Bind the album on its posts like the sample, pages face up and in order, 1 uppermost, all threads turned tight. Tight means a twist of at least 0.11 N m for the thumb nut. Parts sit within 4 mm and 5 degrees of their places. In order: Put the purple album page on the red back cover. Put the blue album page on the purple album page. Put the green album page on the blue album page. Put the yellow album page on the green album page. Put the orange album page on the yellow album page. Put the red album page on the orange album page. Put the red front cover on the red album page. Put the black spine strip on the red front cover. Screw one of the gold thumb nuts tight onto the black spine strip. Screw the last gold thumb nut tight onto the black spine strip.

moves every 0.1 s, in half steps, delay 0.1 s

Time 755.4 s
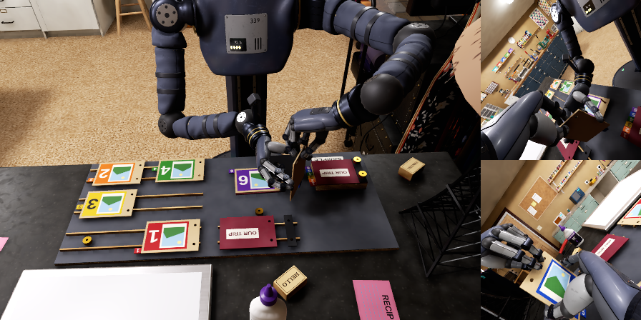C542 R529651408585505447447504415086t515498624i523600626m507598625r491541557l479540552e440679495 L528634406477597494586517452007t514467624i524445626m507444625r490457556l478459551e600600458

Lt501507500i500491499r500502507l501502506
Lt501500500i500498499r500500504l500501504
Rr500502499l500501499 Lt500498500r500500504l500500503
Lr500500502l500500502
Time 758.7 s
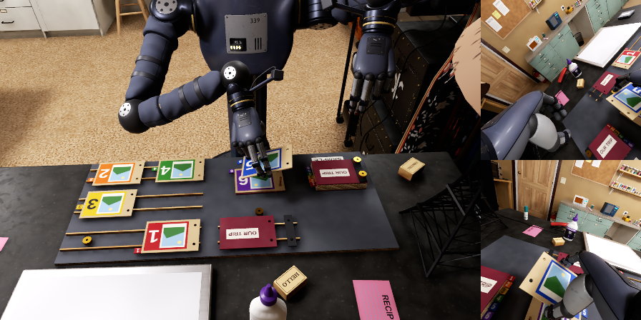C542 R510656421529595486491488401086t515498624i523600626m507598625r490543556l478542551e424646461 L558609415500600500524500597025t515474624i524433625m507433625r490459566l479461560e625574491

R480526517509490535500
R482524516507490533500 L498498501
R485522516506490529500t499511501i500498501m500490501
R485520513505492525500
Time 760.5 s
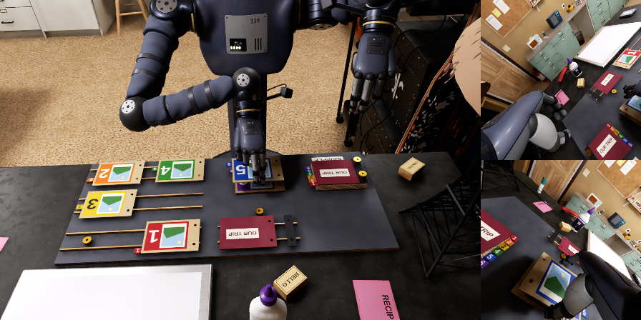C542 R506667426502600493506493400086t515498624i523599626m507598626r490543556l478542551e426643458 L558609415500600500524500597025t515474624i524433625m507433625r490459566l479461560e625574490

R503506500500500497500
R500508500
R499510498
R500514500
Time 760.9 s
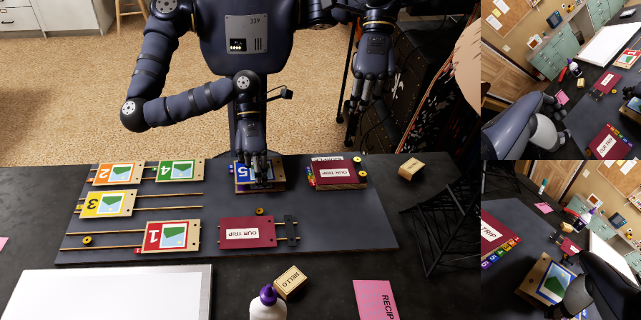C542 R507669426503600493506493400086t515498624i523599626m507598626r490543556l478542551e426644459 L558609415500600500524500597025t515474624i524433625m507433625r490459566l479461560e625574490

R500516500
R500518500
R498518501
R498520501
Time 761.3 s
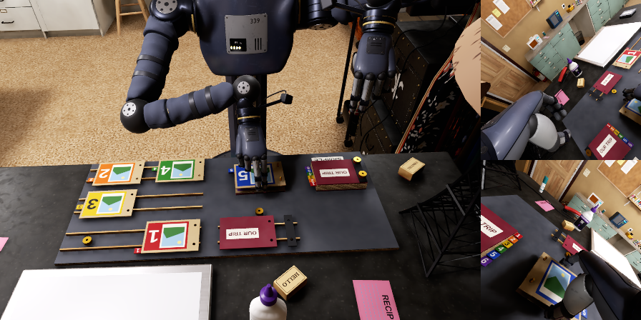C542 R507673426503600493506493400086t515498624i523599626m507598626r490543556l478542551e425646460 L558609415500600500524500597025t515474624i524433625m507433625r490459566l479461560e625574490

R500518500e497500503
R500512500
R500508497
R500506500
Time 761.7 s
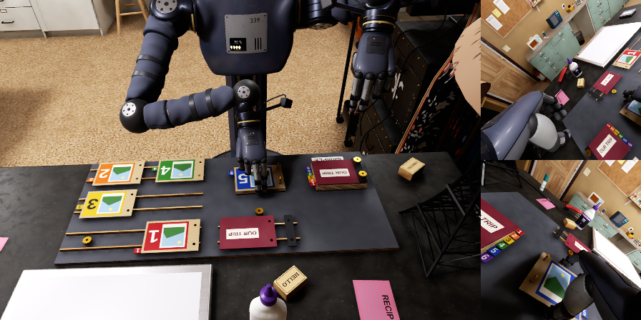C542 R507675426503600493506493400086t515497624i523599626m507597626r490543556l478542551e425646461 L558609415500600500524500597025t515474624i524433625m507433625r490459566l479461560e625574490

Rt501513501m499492500
hold
hold
hold
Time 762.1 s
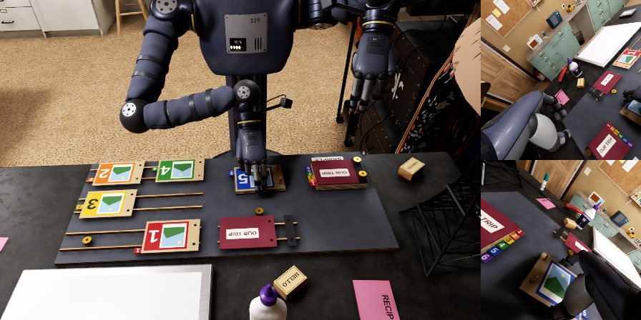C542 R507675426503600494506494400086t515497624i523599626m506597626r490543556l478542551e425646461 L558609415500600500524500597025t515474624i524433625m507433625r490459566l479461560e625574490

Rt501507501i501500500m500496500
Rt500499500i500501500m501500500
Rt500498500i500502500m500501500
Rt500497500m500502500
Rt500496500m500503500
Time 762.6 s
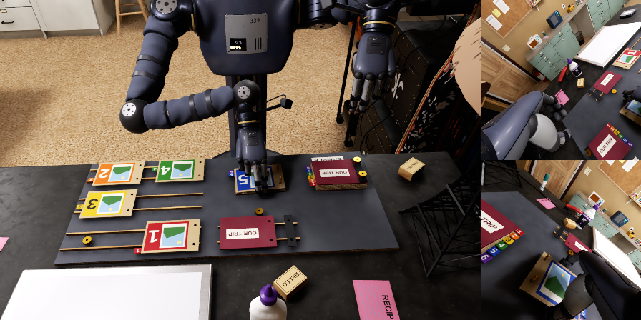C542 R507675426503600494506493400089t515496624i523600626m506599626r490543556l478542551e425646461 L558609415500600500524500597025t515474624i524433625m507433625r490459566l479461560e625574490

hold
Rt500495500m500502500
Rt500495499
R500496503t500495499
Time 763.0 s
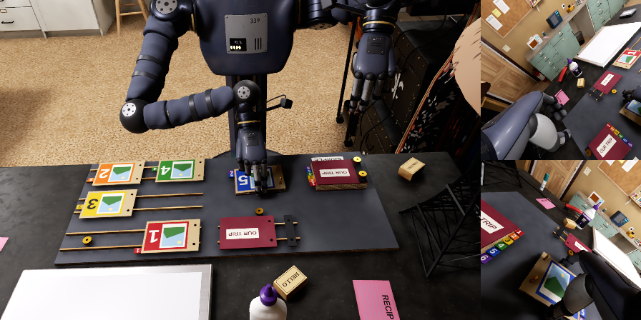C542 R507675426503600494506493400091t515495625i523599626m506602626r490543556l478542551e425646461 L558609415500600500524500597025t515474624i524433625m507433625r490459566l479461560e625574490

R500478503t500495498
R498454501t500497499
R498436501t500498500i500504499r500499502l500500502
R478440505t500500501r500498506l501498505
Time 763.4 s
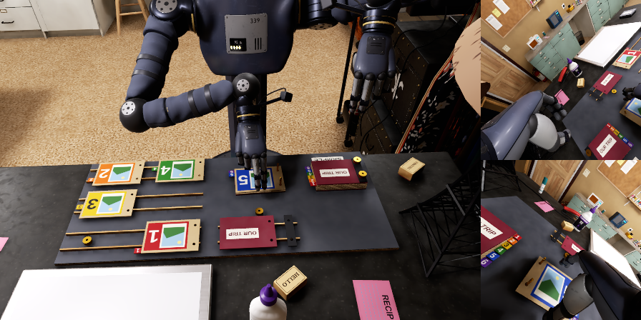C542 R506666426503600493506493400096t514490623i523600626m506602626r490543556l478542551e426643459 L558609415500600500524500597025t515474624i524433625m507433625r490459566l479461560e625574490

R442460512501502502500i500502500m500501500r500499504l501497505
R412482517i501500500r500499503l501498505e422486522
R398494521504502502500r500498504l500500503e405488536
R396500523504502502500i500501499l500500503e402488549
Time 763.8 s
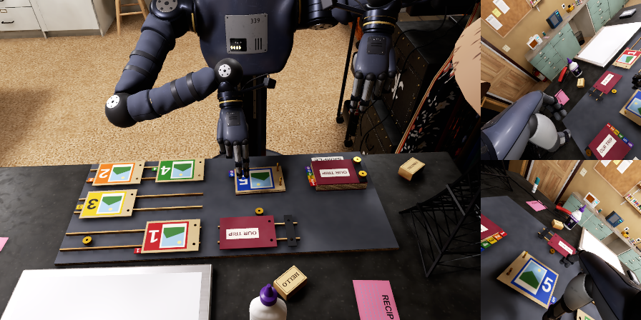C542 R493661429502600494505494400096t515490624i524602626m506602626r490541561l479539557e416641461 L558609415500600500524500597025t515474624i524433625m507433625r490459566l479461560e625574490

R396502523504502502500e401486560
R396502523503502503500r500500502e402480567
R396504523503502503500i500501500e404472576
R405512521504502502500r500501501
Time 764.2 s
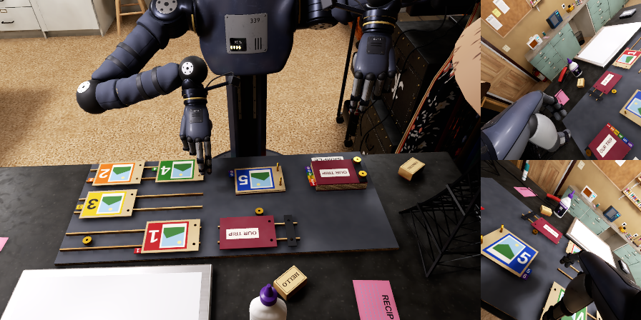C542 R466661435500600496503496400096t515491624i523603625m506603626r490539565l479539559e389636478 L558609415500600500524500597025t515474624i524433625m507433625r490459566l479461560e625574490

R418526517r500501501
R444536511501502502500
R474538506
R494530502
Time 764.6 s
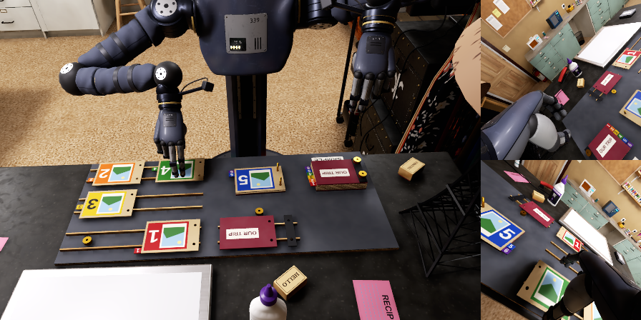C542 R454668438500600498502498400096t515491624i523603625m506603626r490540566l479539559e378632491 L558609415500600500524500597025t515474624i524433625m507433625r490459566l479461560e625574490

R500516500
hold
R500500500
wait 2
R500510500
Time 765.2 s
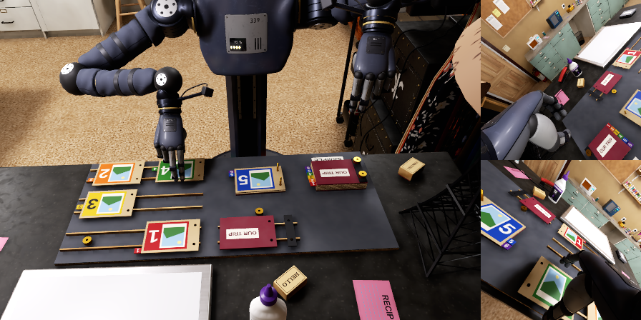C542 R454670438500600498502498400096t515491624i523603625m506603626r490540566l479539559e378633492 L558609415500600500524500597025t515474624i524433625m507433625r490459566l479461560e625574490

R500522500
R500526500
R498522501
R498514501
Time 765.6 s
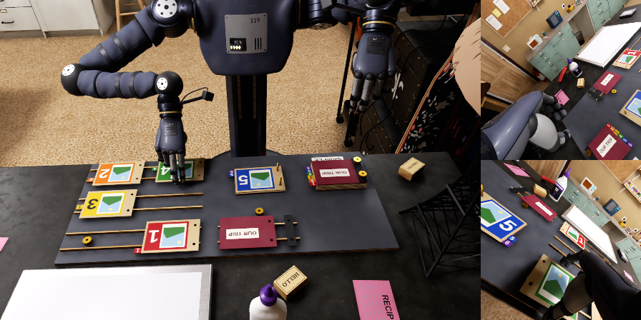C542 R454674438500600498502498400096t515491624i523603625m506603626r490540566l479539559e378635494 L558609415500600500524500597025t515474624i524433625m507433625r490459566l479461560e625574490

hold
R500500500m500500499
hold
Rt500506500i500495500m500497499
Rt500507500i500494500m500495500
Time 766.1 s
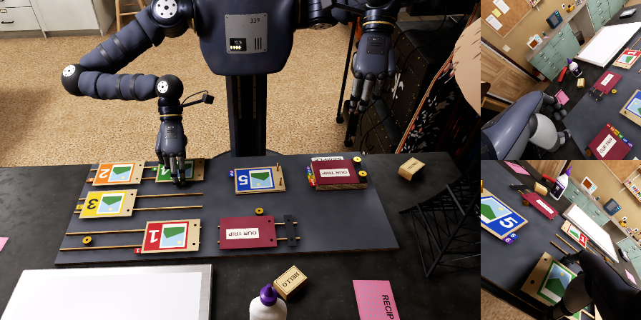C542 R453676438500600498502498400095t515492624i523601625m506602625r490540566l479539559e378635494 L558609415500600500524500597025t515474624i524433625m507433625r490459566l479461560e625574490

Rt500506500i500495500m500494500
Rt500505500m500494500
Rt500504501m500499500
Rt500508502i500496501m500497501r500500499
Rt500513502i500494501m500495501r500500497l500500498
Rt501516501i500492501m500493500
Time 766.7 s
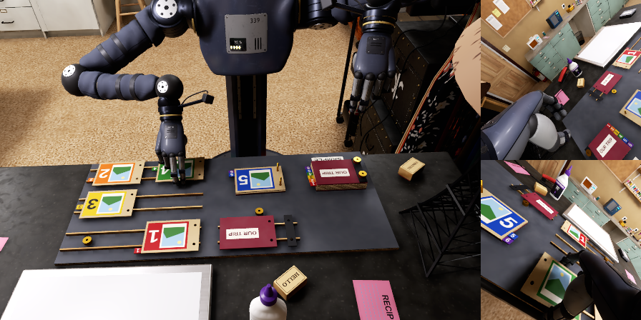C542 R453675438500600498502498400087t515496624i524597625m506598625r490540566l479539559e378635494 L558609415500600500524500597025t515474624i524433625m507433625r490459566l479461560e625574490

R500498500r500500497l501500497
R500482500r500500497
R502464499t500514501l501501498
R513454497r500500497l500500498
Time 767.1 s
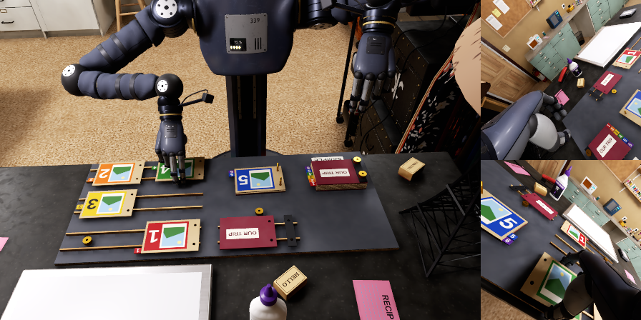C542 R453673438500600498502498400085t515497624i524597625m506597625r490540562l479539556e378634493 L558609415500600500524500597025t515474624i524433625m507433625r490459566l479461560e625574490

R530452493
R559466486r500500497l500500498e551514430
R585484480500498500500e575524415
R600494476r500501498l500501498e592530414
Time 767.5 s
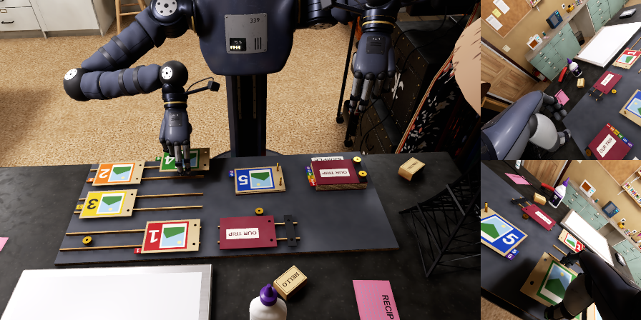C542 R463664436500600498502498400085t515497624i524597625m506597625r491540559l479540554e389637479 L558609415500600500524500597025t515474624i524433625m507433625r490459566l479461560e625574490

R604498474500498500500e600526423
R603500476e601518433
R601500477500498500500r499501499l500501499
R597500478
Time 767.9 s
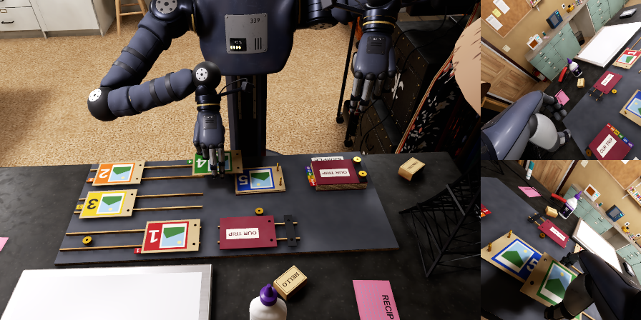C542 R486664430500600498503498400085t515497624i524597625m506597625r491541557l478541552e411641464 L558609415500600500524500597025t515474624i524433625m507433625r490459566l479461560e625574490

R585500480
R561504485r500501499
R535510491
R516508497499498498500
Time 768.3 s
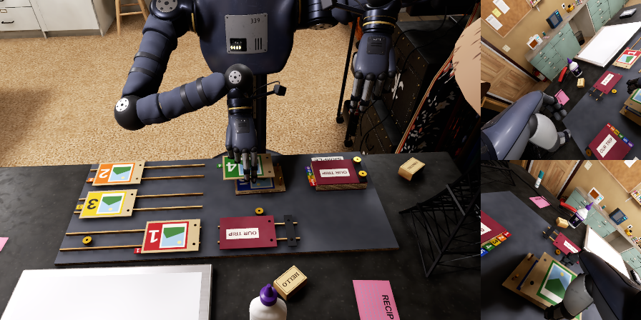C542 R502665426499600498504498400085t515497624i524597625m506597625r490542556l478542551e425642458 L558609415500600500524500597025t515474624i524433625m507433625r490459566l479461560e625574490

hold
hold
R500500500
hold
hold
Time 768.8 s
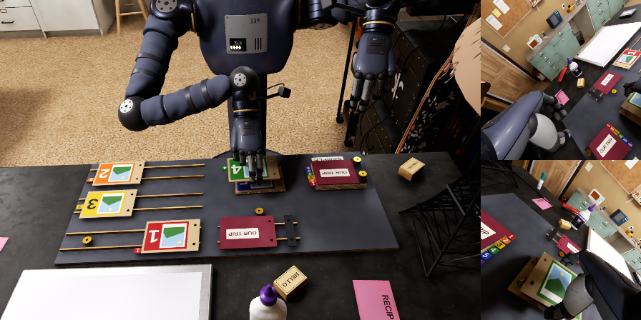C542 R503666426500600498505498400085t515497624i524597625m506597625r490542556l478542551e425643458 L558609415500600500524500597025t515474624i524433625m507433625r490459566l479461560e625574490

hold
R508502501502502499500
R516506500
R518506500
R516506500502500499500
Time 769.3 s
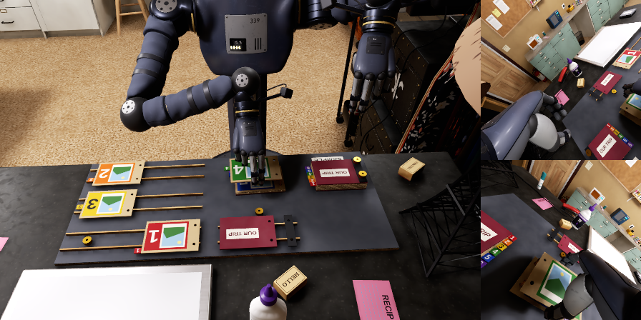C542 R505666426500600498504498400085t515497624i524597625m506597625r490542556l478542551e427643458 L558609415500600500524500597025t515474624i524433625m507433625r490459566l479461560e625574490

R508506501
R503506500
R500508500e497496500
R500510500
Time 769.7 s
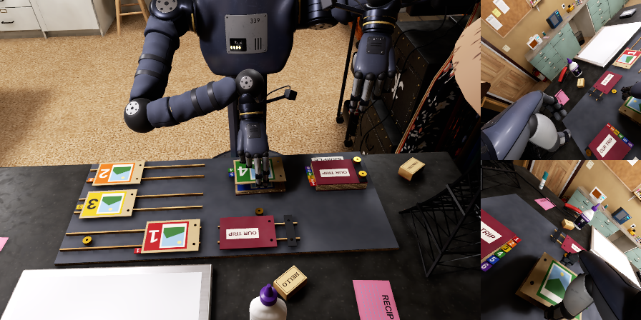C542 R507668426501600499504499400085t515497624i524597625m506597625r490542556l478542551e429644458 L558609415500600500524500597025t515474624i524433625m507433625r490459566l479461560e625573490

R499512498
R498514501
R498516501
R500516500
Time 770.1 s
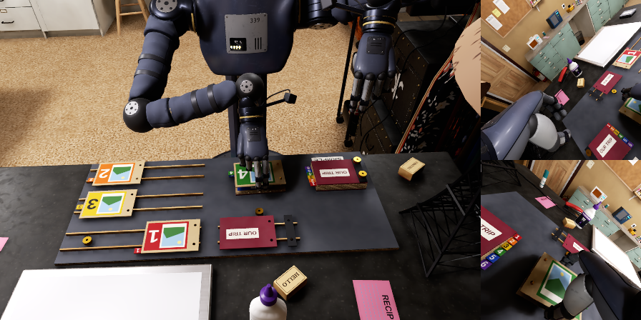C542 R507671426501600499504499400085t515497624i524597625m506597625r490542556l478542551e428645459 L558609415500600500524500597025t515474624i524433625m507433625r490459566l479461560e625573490

R500518500
R498516501
R499510498
R502506499
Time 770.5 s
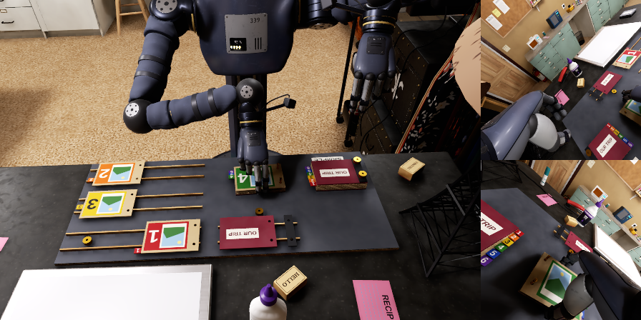C542 R507674426501600499504499400085t515497624i524597625m506597625r490542556l478542551e427646460 L558609415500600500524500597025t515474624i524433625m507433625r490459566l479461560e625573490

hold
R501502502t502514501i499493501r500501499
hold
R500502500
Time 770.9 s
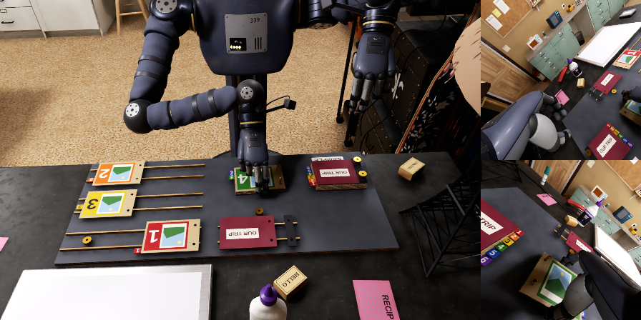C542 R507675426501600499504499400085t515497624i523597625m506597625r490543556l478542551e428646460 L558609415500600500524500597025t515474624i524433625m507433625r490459566l479461560e625573490

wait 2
Rt500507501i500496501m500497500
Rt499500500i500499500m500500501
Rt500498500i500501500m500502500
Rt500497500i500503500m500503500
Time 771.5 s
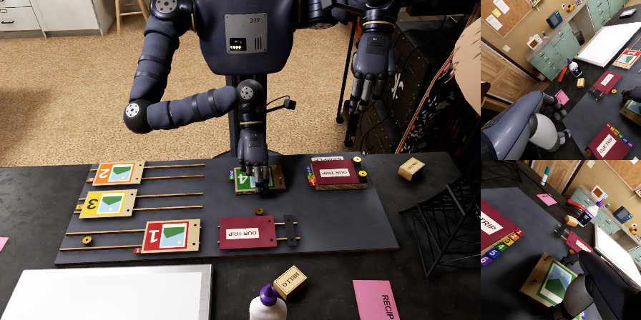C542 R507675426501600499504499400087t515496624i523598625m506598625r490543556l478542551e427646460 L558609415500600500524500597025t515474624i524433625m507433625r490459566l479461560e625573490

Rt501497500i500504500m500504499
Rt500495500i500505500m500505500r500499502l500499501
Rt500497500i500502500m500502500r500498506l500499504
Rr500499504l500499503
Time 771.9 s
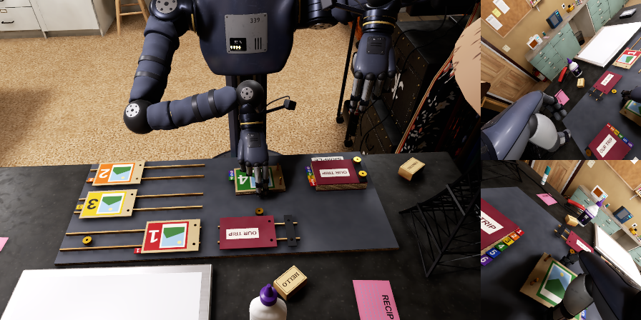C542 R507675426501600499504499400096t515490624i524604625m506603625r490542557l478541552e427646460 L558609415500600500524500597025t515474624i524433625m507433625r490459566l479461560e625573490

Rr500497504l501499505
Rt500501500r500499505l500500503
R500490500l500500503
R500474500l500500502
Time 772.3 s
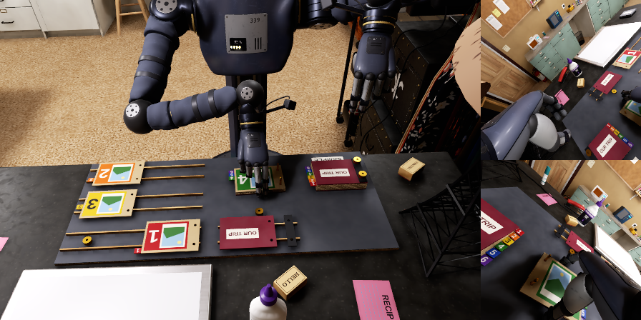C542 R507675426501600499504499400096t515490624i523602625m506603625r490540562l478540557e427646460 L558609415500600500524500597025t515474624i524433625m507433625r490459566l479461560e625573490

R498454501r500500502
R497440500
R478444495l501499501
R443462491500502500500e453476500
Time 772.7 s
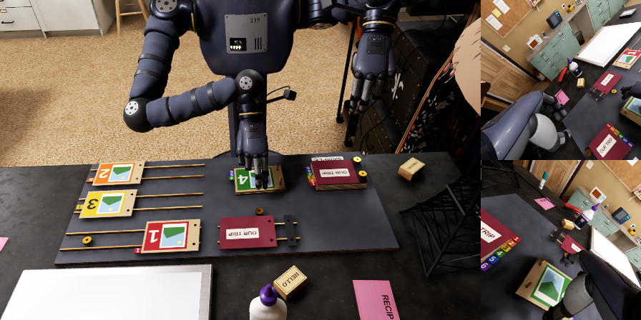C542 R507666426501600499504499400096t515491624i523602625m506603625r490540566l478540558e429643458 L558609415500600500524500597025t515474624i524433625m507433625r490459566l479461560e625573490

R415482486e422482516
R401494482
R396500483
R398500485
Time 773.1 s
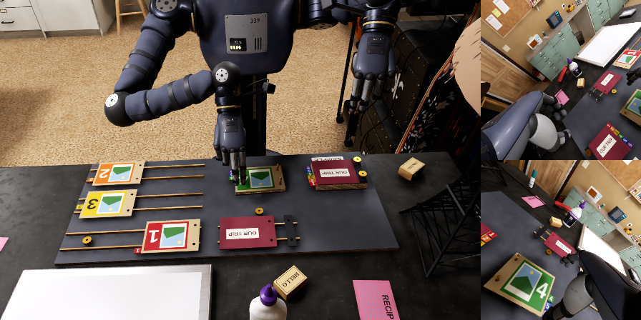C542 R488661422501600499503499400096t515491624i523602625m506603625r490540566l479539559e408639464 L558609415500600500524500597025t515474624i524433625m507433625r490459566l479461560e625574490

R399502483
R398502482498502501500e418476554
R398502482
R398500482
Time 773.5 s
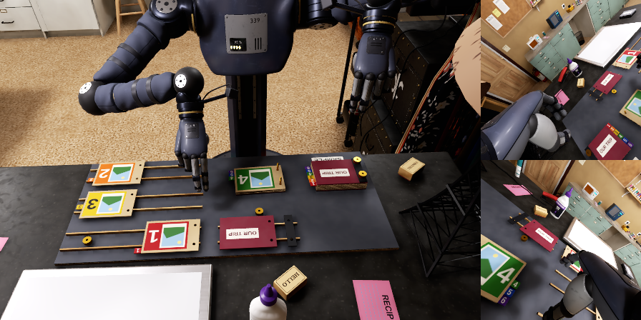C542 R465661418501600498502498400096t515491624i523602625m506603625r490540566l479539559e390635476 L558609415500600500524500597025t515474624i524433625m507433625r490459566l479461560e625574490

R398500482
R398500485
R398500485
R398502482
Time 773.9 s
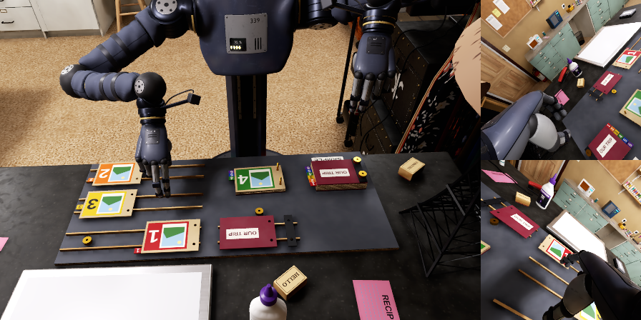C542 R445661415501600498503498400096t515491624i523602625m506603625r490540566l479539559e380630487 L558609415500600500524500597025t515474624i524433625m507433625r490459566l479461560e625574490

R398502482
R399502483498502501500
R408510484
R423526487
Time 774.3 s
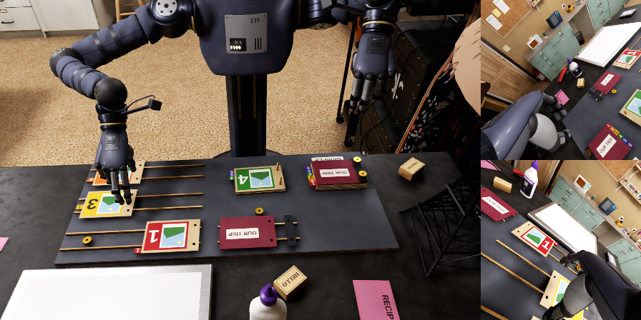C542 R423661411500600498502498400096t515491624i523602625m506603625r490540566l479539559e371623499 L558609415500600500524500597025t515474624i524433625m507433625r490459566l479461560e625574490

R448536492
R476538497
R492528499e500498500
R500514500
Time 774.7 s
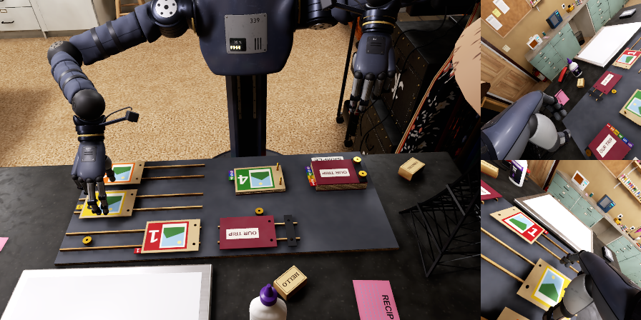C542 R411668409500600498502498400096t515491624i523603625m506603625r490540566l479539559e369622504 L558609415500600500524500597025t515474624i524433625m507433625r490459566l479461560e625574490

hold
hold
R500500500
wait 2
R500512500
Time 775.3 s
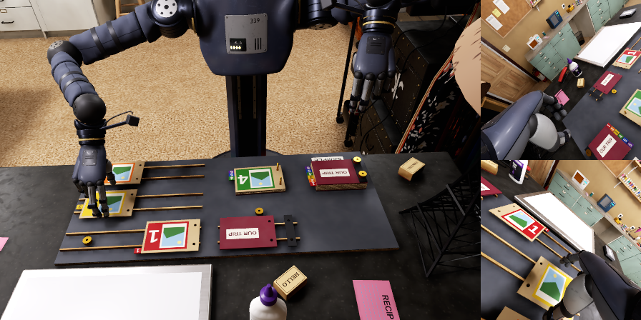C542 R411670409500600498502498400096t515491624i523603625m506603625r490540566l479539559e369622504 L558609415500600500524500597025t515474624i524433625m507433625r490459566l479461560e625574490

R500522500
R500526500
R500522500
R498514501
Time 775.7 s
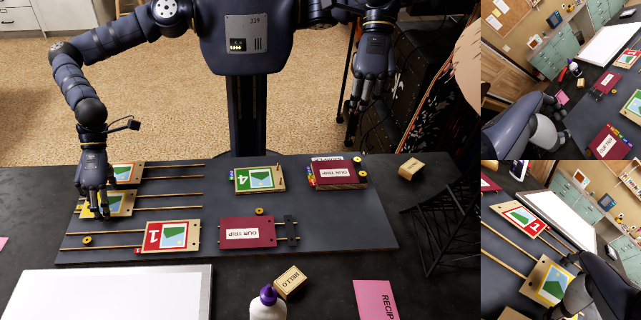C542 R411674409500600498502498400096t515491624i523603625m506603625r490540566l479539559e369623504 L558609415500600500524500597025t515474624i524433625m507433625r490459566l479461560e625574490

hold
hold
hold
Rt500508501i500494500m500494500
hold
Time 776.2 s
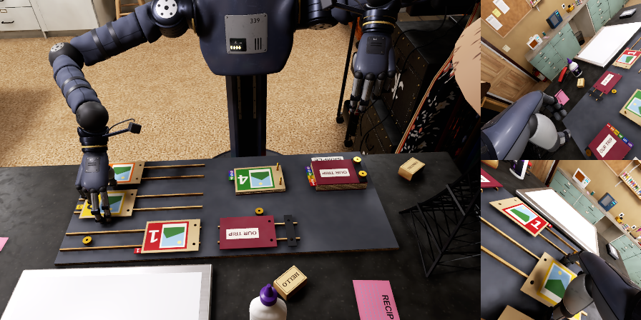C542 R410676409500600498502498400096t515491624i523602625m506603625r490540566l479539559e369623504 L558609415500600500524500597025t515474624i524433625m507433625r490459566l479461560e625574490

Ri500495500m500494500
Rt500502500i501500500m500494500
R502500499t500505501i500497501m500498501
Rt500510502i500495501m500496501r500501498l500500499
Rt501516502i499493501m500495500r500500497l500500497
Rt501515502l501500497
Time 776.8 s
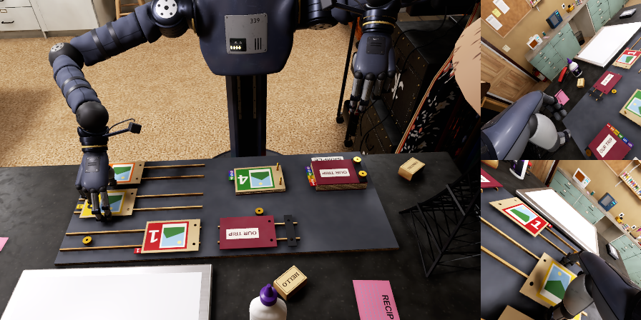C542 R411675409500600498502498400087t515495624i524596626m506597626r490540565l479539559e369623504 L558609415500600500524500597025t515474624i524433625m507433625r490459566l479461560e625574490

R500492500m500494500r500500497
R500476500i500494501r500500497l501501498
R506458500l500500498
R515448503t500513501r500500497l500500498
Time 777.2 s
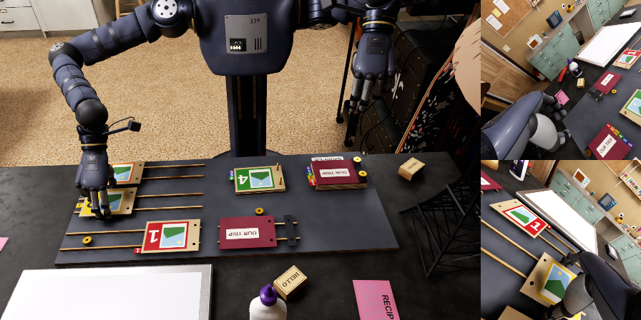C542 R411672409500600498501498400086t515496624i524597625m506597625r491540561l479540555e369622504 L558609415500600500524500597025t515474624i524433625m507433625r490459566l479461560e625574490

R539456506500498500500l500500498
R570474511r500500497l500501498
R592490516
R599498518
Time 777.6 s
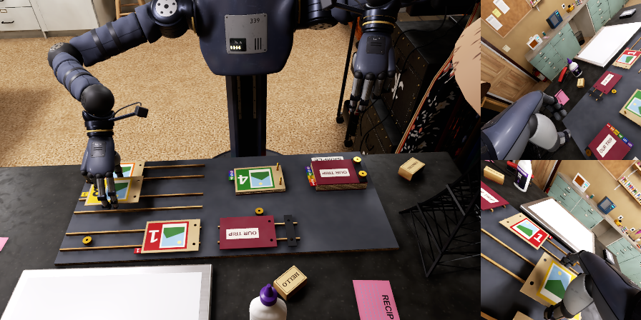C542 R422664411500600498502498400086t515496624i524597625m506597625r491540558l479540553e372625498 L558609415500600500524500597025t515474624i524433625m507433625r490459566l479461560e625574490

R602500518r499501499l500501499
R602498518501498502500e540530442
R602500518e545524438
R602500518500498500500r500501499l500501499e553530439
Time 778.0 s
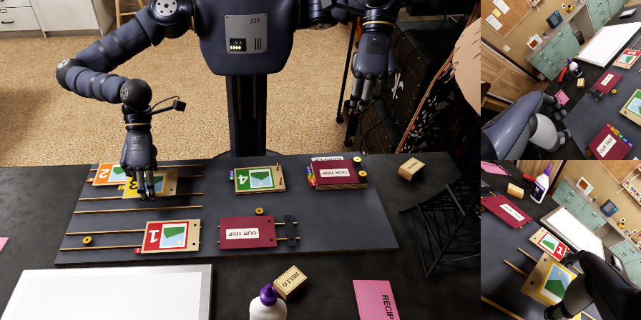C542 R444664415499600498503498400086t515496624i524597625m506597625r490541557l478541552e380631486 L558609415500600500524500597025t515474624i524433625m507433625r490459566l479461560e625573490

R602500518e560536441
R601500520e567530440
R601500520r500502499e573526441
R601500517500498500500e580522443
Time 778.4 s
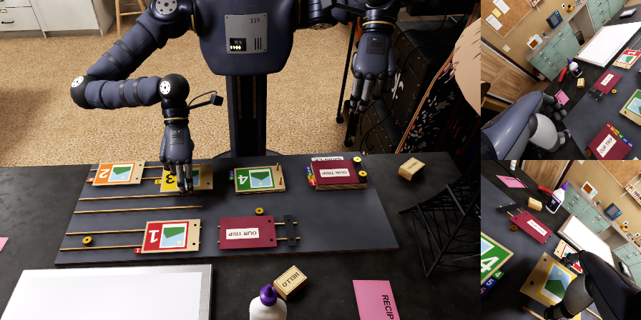C542 R467664419500600498504498400086t515496624i524597625m506597625r490541556l478542551e395638473 L558609415500600500524500597025t515474624i524433625m507433625r490459566l479461560e625574490

R601500517e584520447
R602500518e588516452
R596498518
R588498517
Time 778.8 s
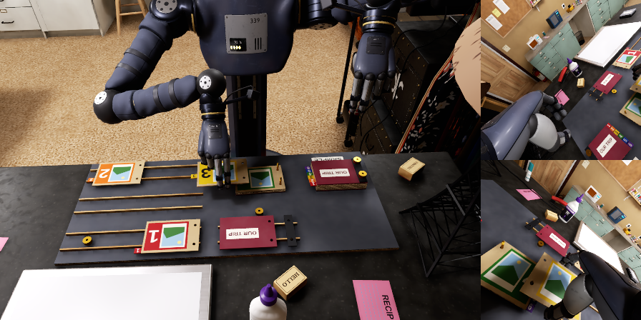C542 R486664423500600498504498400086t515496624i524597625m506597625r490543556l478542551e410641464 L558609415500600500524500597025t515474624i524433625m507433625r490459566l479461560e625573490

R571502513500498500500
R546508508
R522510505
R508506504
